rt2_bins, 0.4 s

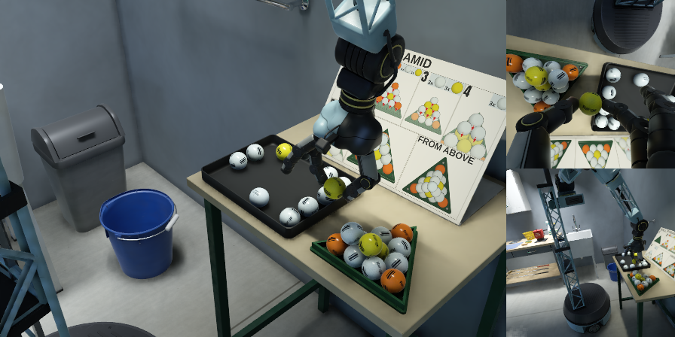R 404 -464 132, 1 16 -99, 9 98 16, 37, tips 0 -32 176, 30 94 177, 0 29 178, -30 98 176. Camera -353 -852 736, 66 51 -56, 59 -80 -3

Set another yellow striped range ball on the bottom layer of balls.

0 125 73 125 126 128 115 217 128 128 128 128 128 128 128 128 128 128 128 128
